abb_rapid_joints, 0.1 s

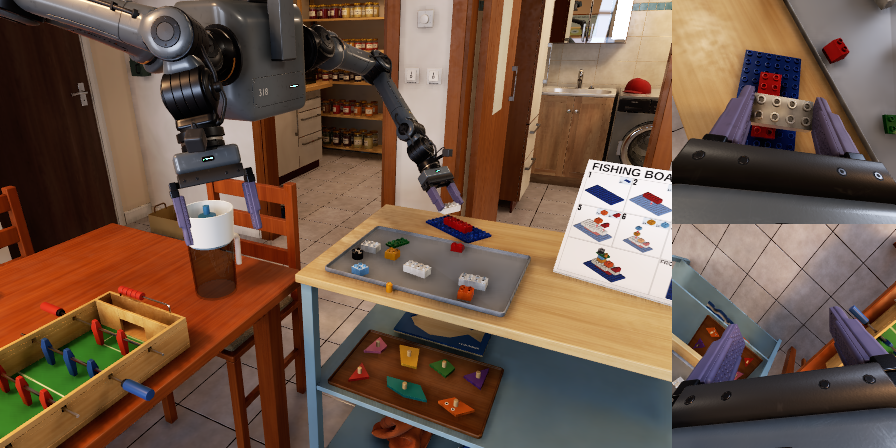R joints 30 115 -38 127 -61 0 -24, 343 -528 308, 28 -13 -95, -62 -78 -8, 94. L joints 28 79 -75 108 1 -4 -117, 454 344 82, 64 -41 -65, -55 -84 -1, 62. Torso joints 496. Base. Camera 828 -1035 591, -45 81 -38, 87 48 -2
T_ROB_R: MoveAbsJ [29.9,115.0,-38.5,127.3,-60.7,-0.4,-24.1], vmax, fine, tool0;
T_ROB_R: g_MoveTo 94.0;
T_ROB_L: MoveAbsJ [28.0,78.9,-75.4,107.5,0.6,-3.9,-116.9], vmax, fine, tool0;
T_ROB_L: g_MoveTo 62.4;
Set_torso [496.2];
Set_base [0.0,0.0,0.0];

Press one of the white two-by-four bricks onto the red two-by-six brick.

T_ROB_R: MoveAbsJ [29.8,115.0,-38.4,127.3,-60.7,-0.4,-24.1], vmax, fine, tool0;
T_ROB_L: MoveAbsJ [27.2,78.4,-75.6,105.5,1.9,-3.0,-116.5], vmax, fine, tool0;
T_ROB_L: g_MoveTo 52.5;
Set_base [0.0,0.1,0.0];
